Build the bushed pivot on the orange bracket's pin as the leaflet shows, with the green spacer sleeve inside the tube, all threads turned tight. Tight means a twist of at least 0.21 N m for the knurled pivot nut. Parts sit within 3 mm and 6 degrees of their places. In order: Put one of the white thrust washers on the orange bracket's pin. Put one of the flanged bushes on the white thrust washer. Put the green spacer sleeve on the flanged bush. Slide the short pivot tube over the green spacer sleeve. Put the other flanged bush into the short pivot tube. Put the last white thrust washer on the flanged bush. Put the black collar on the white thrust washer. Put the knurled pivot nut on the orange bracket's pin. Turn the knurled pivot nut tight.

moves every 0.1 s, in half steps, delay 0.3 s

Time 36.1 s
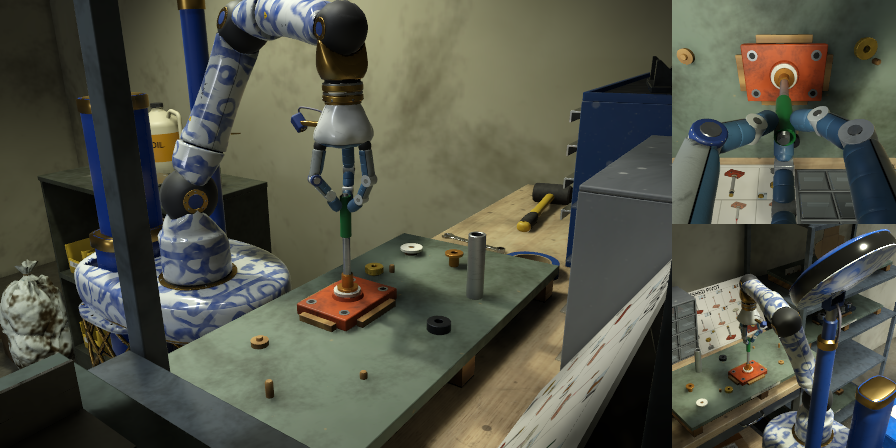C518 R499565461500600500594500535012t500486646i513507646m488507646e456497530

R500528500
R500514500
hold
hold
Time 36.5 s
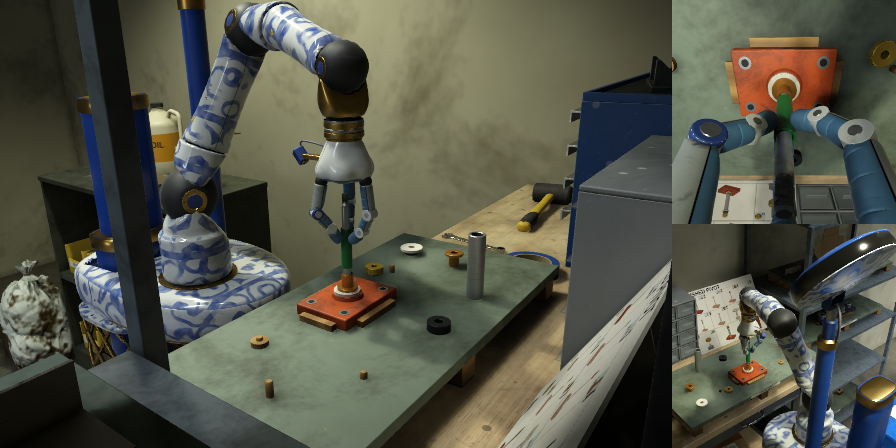C518 R499577461500600500594500535012t500486646i513507646m488507646e459499530

Rt500507497i490496495m509495495
Rt500502499i497498498m503498498
R500498500t500499500i501500500m499500500
Rt500499500i501501500m499501500
Rt500498500i501501500m499501500
Rt500498500i502501500m498501500
Rt500494500i505503500m494504500
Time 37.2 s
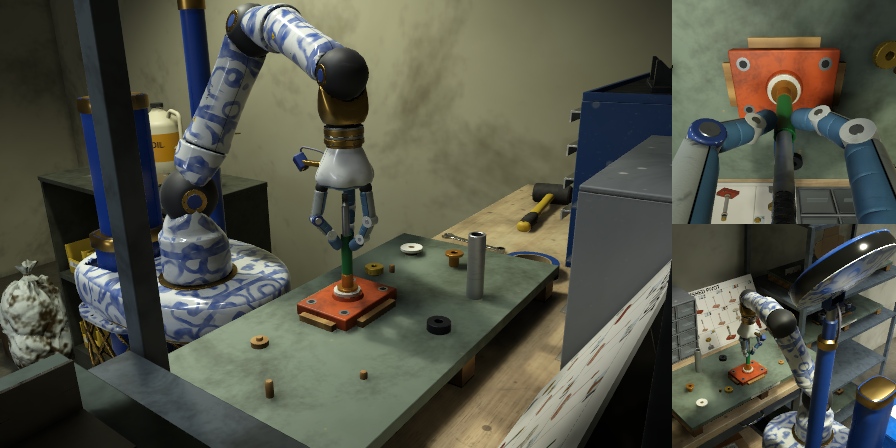C518 R499579461500600500594500535015t500484646i515507646m487507646e460499530

Rt500489500i510506500m489506500
Rt500486500i512508500m487508500
Ri509506501
hold
Rt500498500
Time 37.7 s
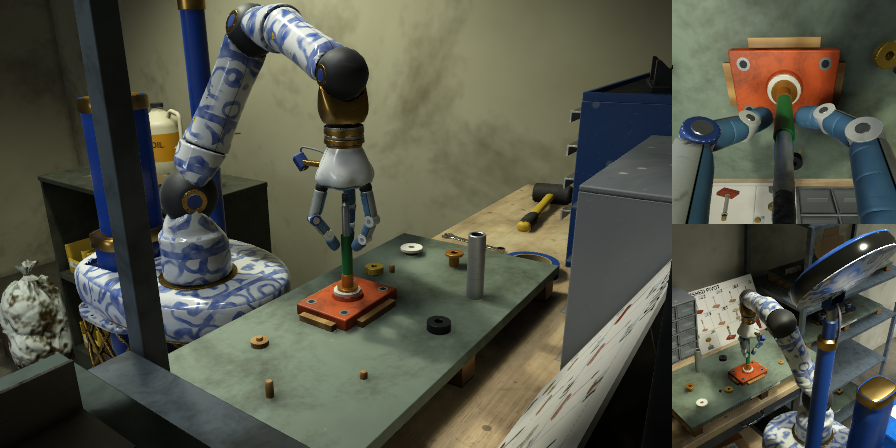C518 R499579461500600500594500535027t500478646i519510646m482510646e460499530

hold
Rm499500500
R500496500
R500480500
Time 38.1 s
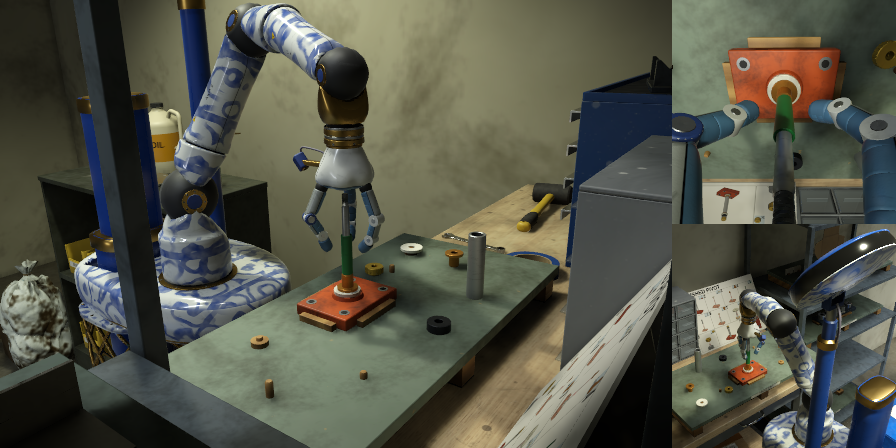C518 R499579461500600500594500535048t500468646i528516647m472516646e460499530

R498462500
R498434500e484492499
R502414500e485494499
R511410502e493498495
R523416504e509502492
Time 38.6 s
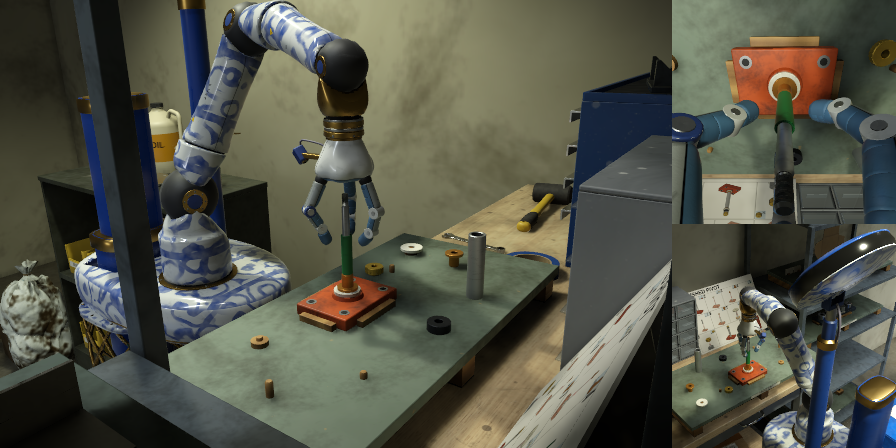C518 R499575461500600500594500535049t500468646i528516647m472516646e458498530

R544432507e531512490
R567454509e550524486
R586482511e566534485
R598504513e572540482
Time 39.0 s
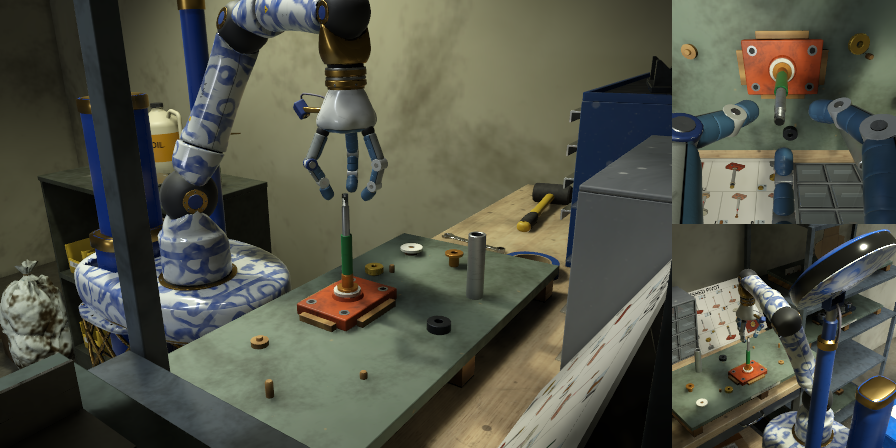C518 R501556461500600500594500535049t500468646i528516647m472516646e456497529

R603520514e569546480
R603534514e565548479
R596544511e561550478
R592552512e557550478
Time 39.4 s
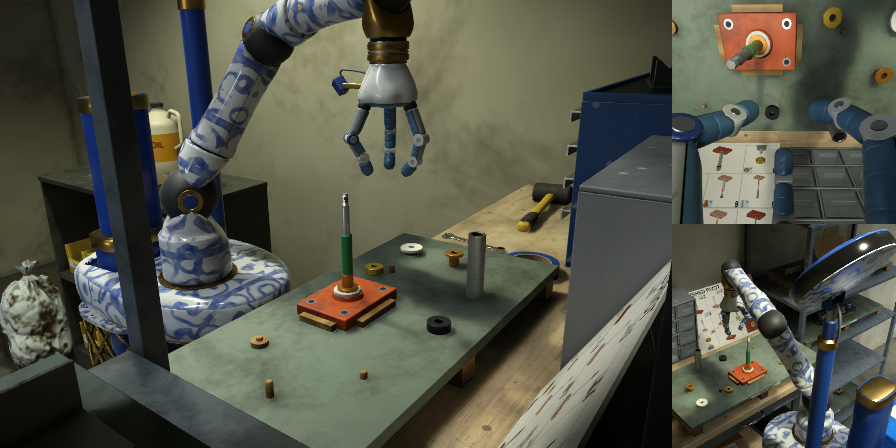C518 R518550463499600499594501535049t500468646i528516647m471516646e469504526

R584558512e549548480
R573560510e541546482
R550550506e531534490
R529540502502500498500
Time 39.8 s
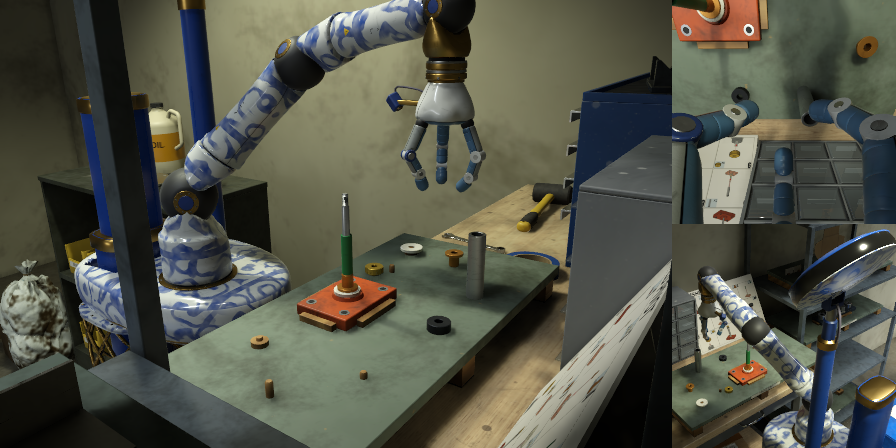C518 R539558466499600499594501535049t500468646i528516647m471516646e483515522

R513522502
R504508501
hold
hold
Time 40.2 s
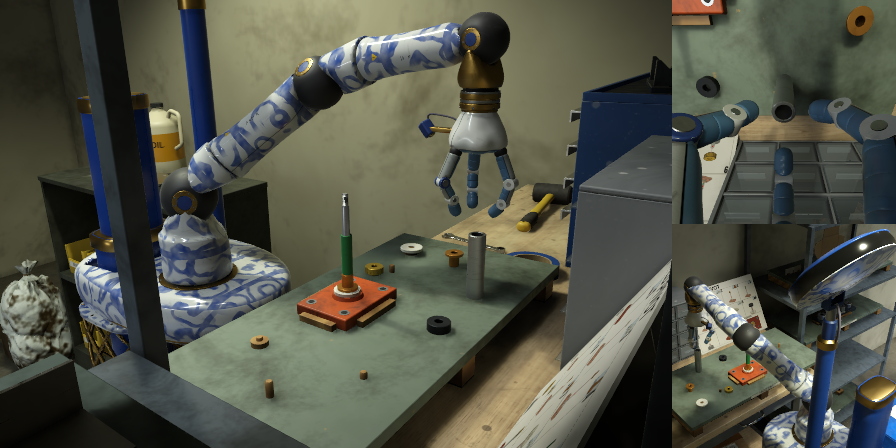C518 R550569468499600500594501535049t500468646i528516647m471516646e490523519

hold
hold
hold
R498500498
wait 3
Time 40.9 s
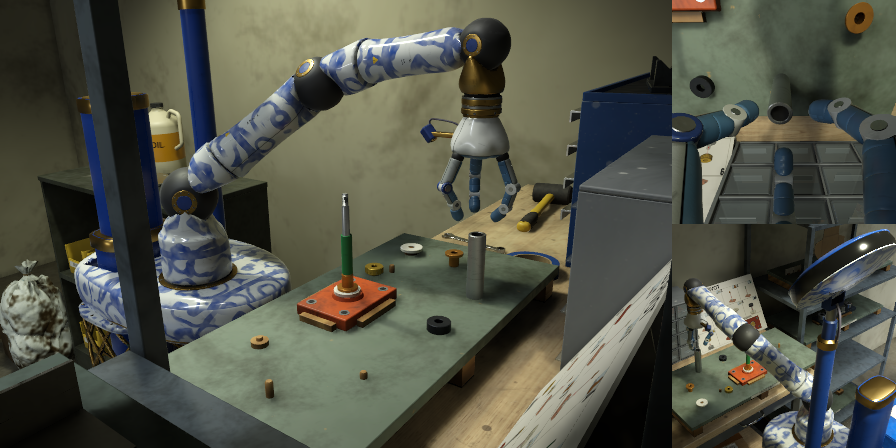C518 R551570468500600500594500535049t500468646i528516647m471516646e490523519

R501510496t500504500i496498500m504498500
R503522493
R505532493
R505534495t500502500i495497499m504498499
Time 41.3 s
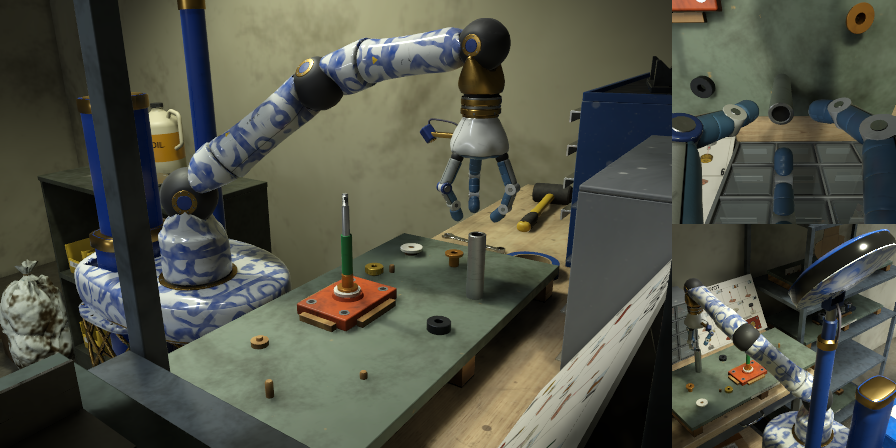C518 R551570468500600500594500535049t500468646i528516647m472516646e490523519

R503530495i499500500m501500501
R500526498t500502499i496498498m503498499
R500522500t500500501i502501500m499500500
R500520500
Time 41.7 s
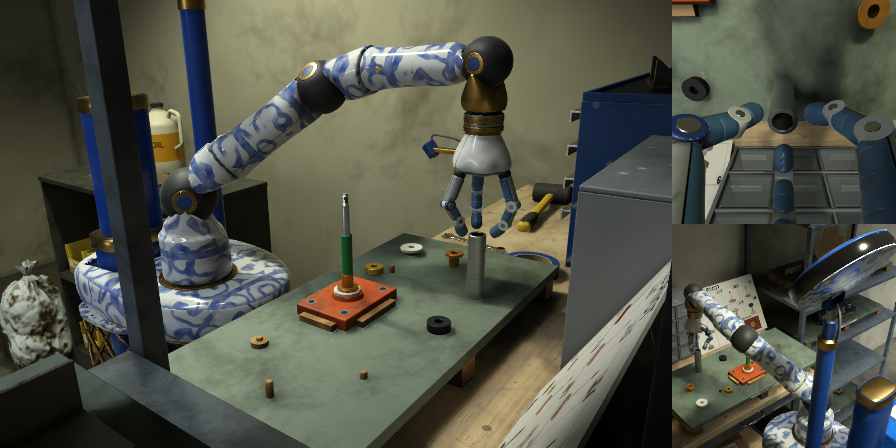C518 R552577466500600500594500535039t500472646i523513646m476514646e491525519

R500512500t500499501m499501501
hold
hold
hold
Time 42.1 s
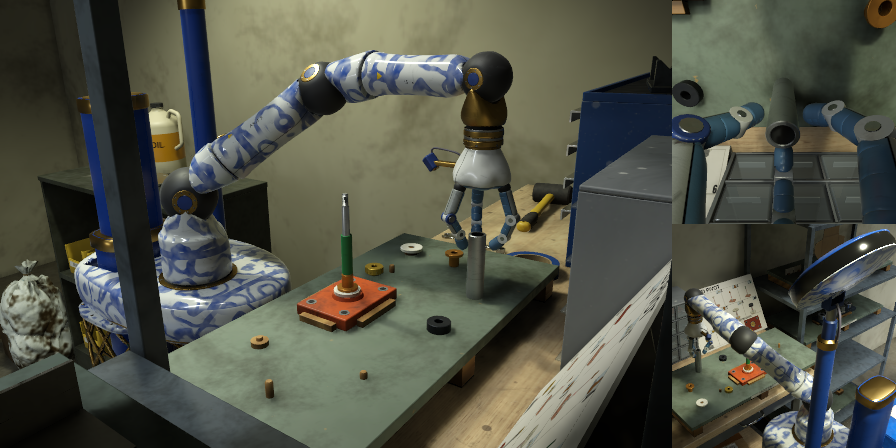C518 R552582466500600500594500535039t500472647i524514646m476514646e492525520

Rt500503500i498499501m503498500
Rt500506500i494496501m505497500
Ri491495500
Rt500506500i495497500m505497500
Rt500505500i496497500m505497500
Rt500505498i494497497m506497497
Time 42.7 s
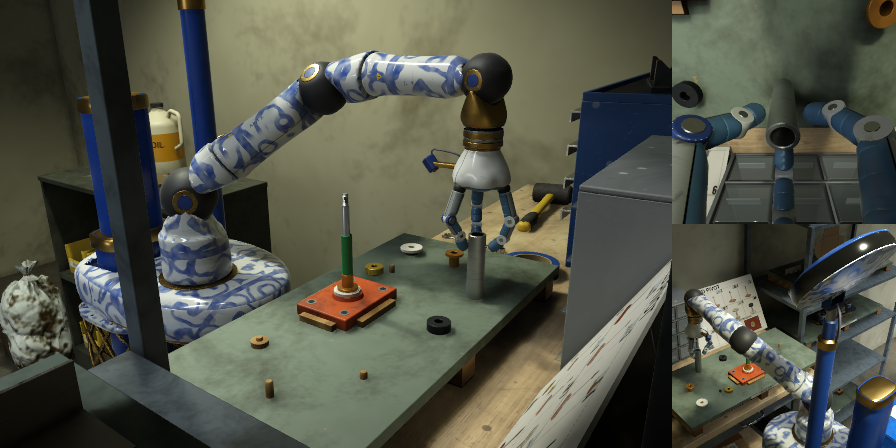C518 R552582466500600500594500535035t500475647i523513647m478513647e492525521

Rt500508496i489493494m510494495
Ri488493493m510494494
R500496500i490494494
R500478500t500509496i489493494m511494494
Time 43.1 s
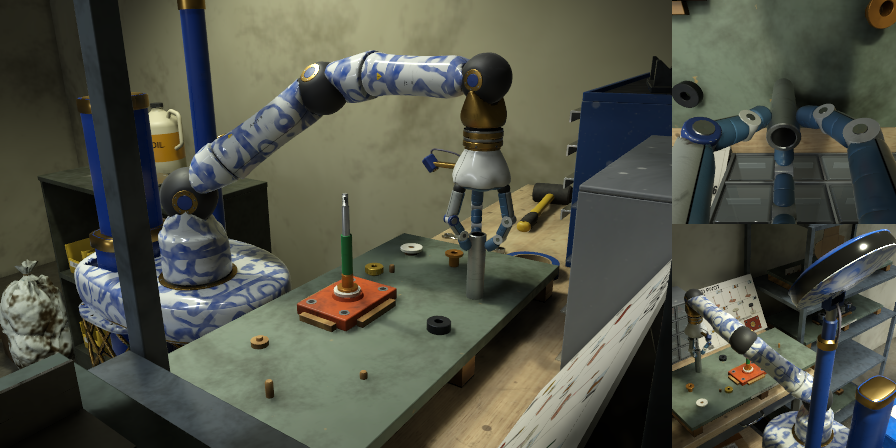C518 R552582466500600500594500535025t500479647i517510647m482510647e492525521

R498454498t500510496i488493494m512494494
R489428498m512493494
R479408498t500511495i486492493m513493493e484482483
R460400496t500513494i485491491m515491492e477472488
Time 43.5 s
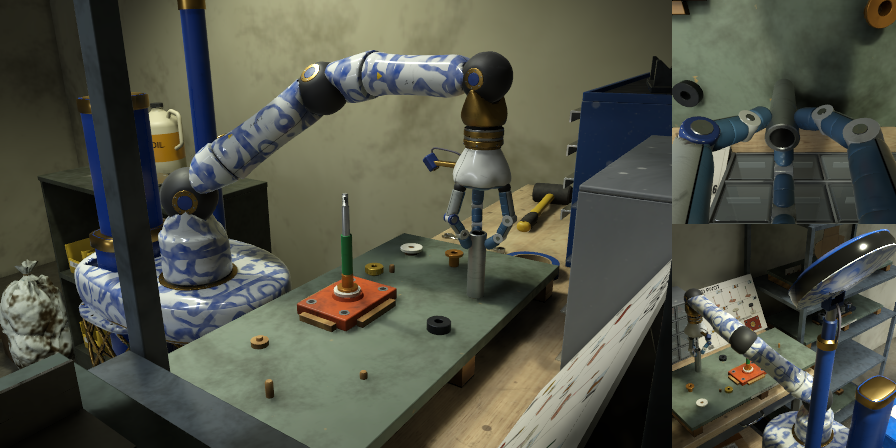C518 R552580466500600500594500535023t500480646i516509646m483510646e492525520

R444404495t500514493i483490490m517490490e467462496
R429410494t500515493i482489490m518490490
R423418493
R417424492
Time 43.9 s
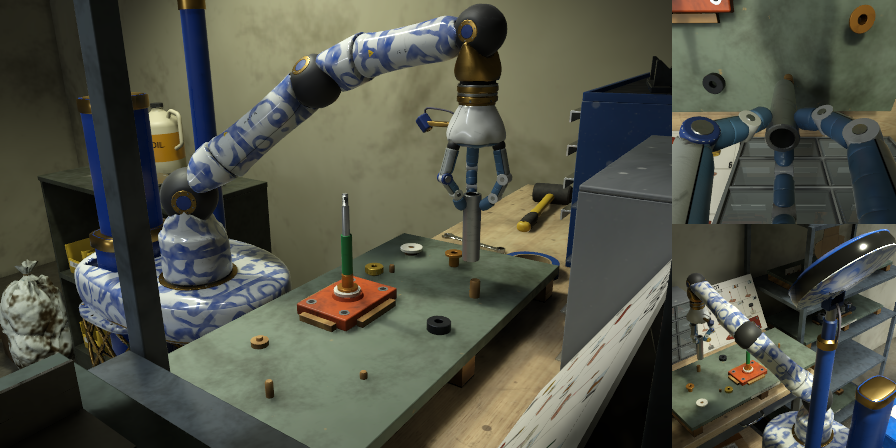C518 R547563466500600500594500535022t500480646i516509646m483510646e488521517

R411428493
R407438494
R402446491e442462518
R400458491e441464520
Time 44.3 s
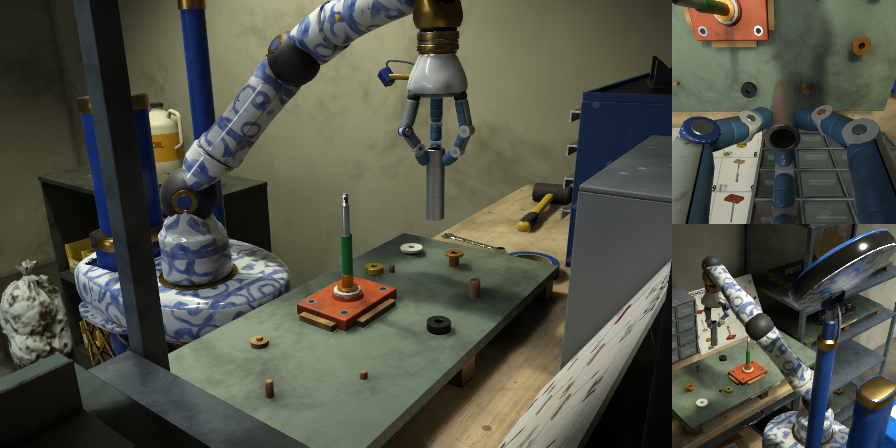C518 R531545464501600500594499535022t500480646i515509646m484510646e477510519

R405472493
R423486493
R448496494
R473500497
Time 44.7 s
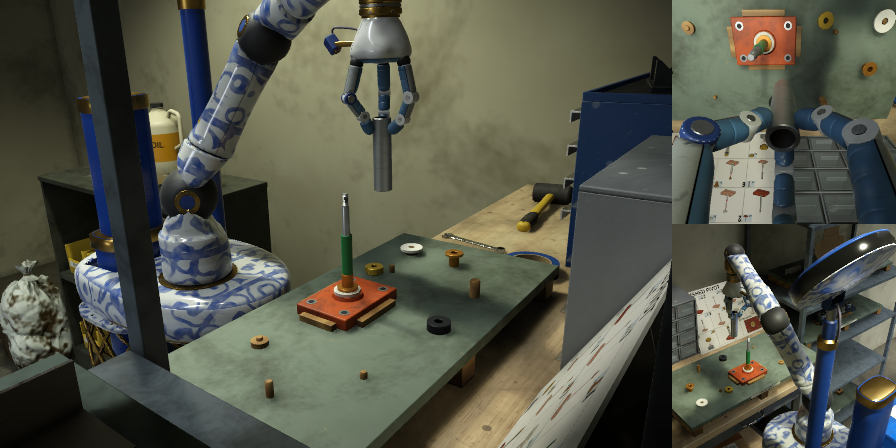C518 R510533462501600500594499535022t500480646i515509646m484510646e464501522

hold
hold
hold
R502510500
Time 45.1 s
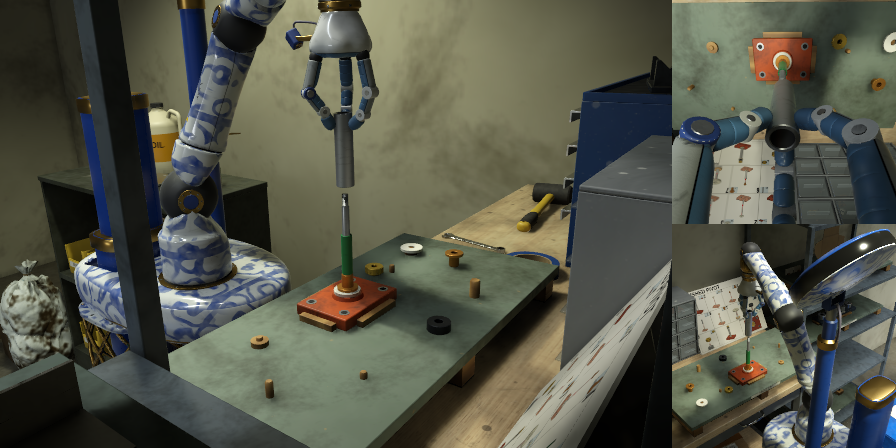C518 R498532461501600501594499535022t500480646i515509646m484510646e454496524

R502520500498500500500
R502526500
R500528500
R500538500e496500511
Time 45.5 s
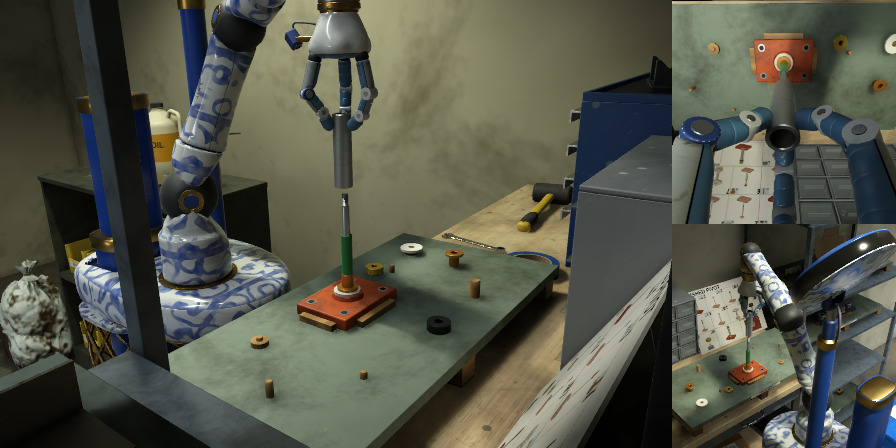C518 R498533461500600501594500535022t500480646i515509646m484510646e455496524

R500550500e496500513
R500554500e496500511
R498548500e495498507
R500536500e497500505
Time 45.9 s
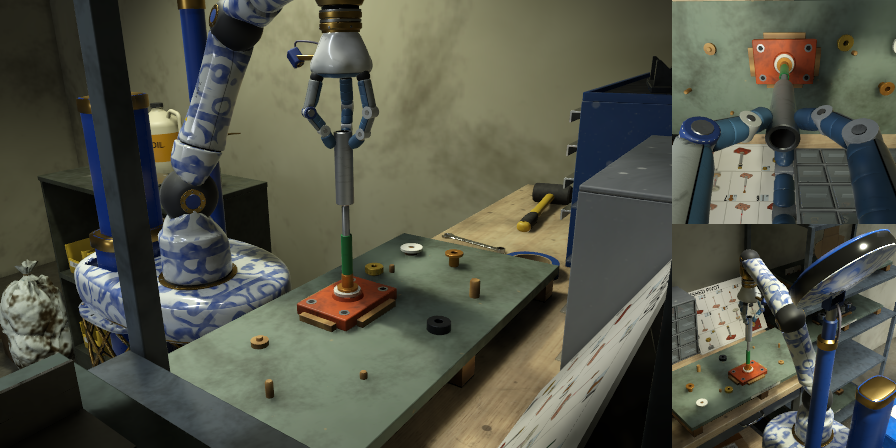C518 R499540461500600500594500535022t500480646i515509646m484510646e453496526

R500526500t500514493i483489490m517490491e499500504
R500532500e501500504
R500540500e503500505
R500550500e505502505
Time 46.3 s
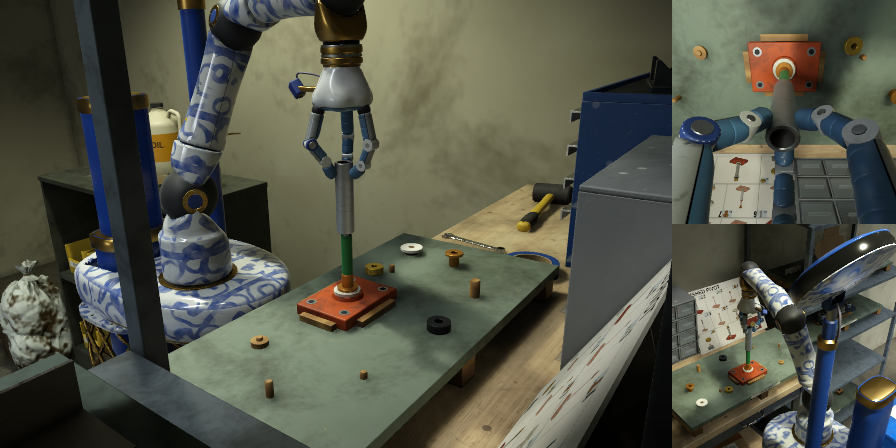C518 R499551461500600500594500535022t500480646i515509646m484510646e453496528

R500552500e507504505
R500544500
R500534500
R500530500
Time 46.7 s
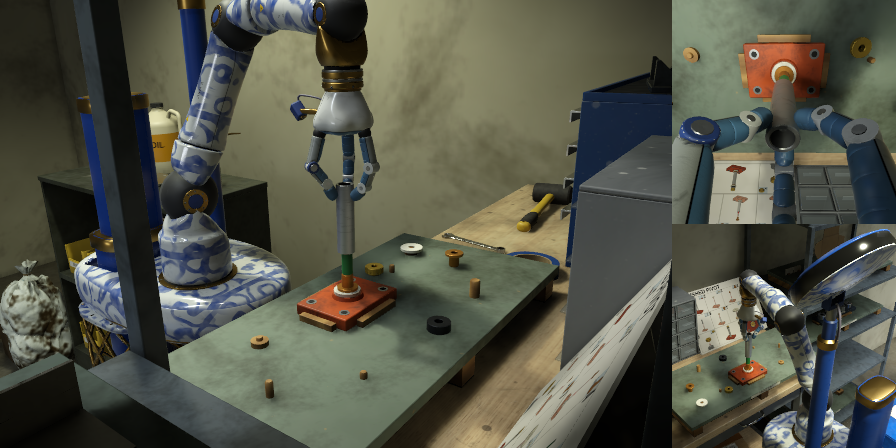C518 R499560461500600500594500535022t500480646i515509646m483510646e454496529

R500528500
R500524500
R500518498
R498510500
